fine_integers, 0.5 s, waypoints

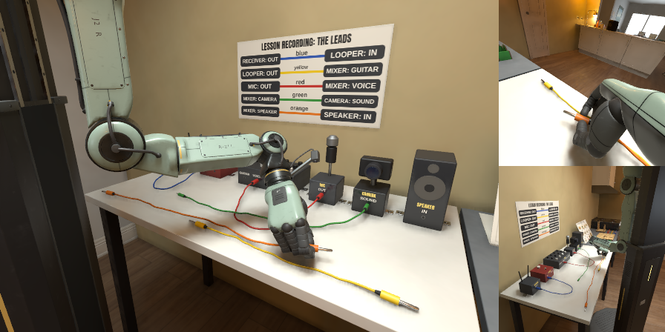R 446 -98 22, 38 -19 -91, -44 -90 0, 1, tips 22 40 128, 25 68 130, 8 52 82, -14 48 73. Base. Camera 217 -553 375, 19 94 -30, 98 -20 -1
44619,-9752,2239,28995,-6640,6460,123,2161,3980,12799,2454,6807,13003,827,5220,8174,-1374,4841,7345,0,0,0

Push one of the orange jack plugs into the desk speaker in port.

52054,-9408,5334,30456,-2678,6548,0,2335,4701,12485,2647,6011,12638,829,5326,7611,-1379,5034,6849,-1,0,3
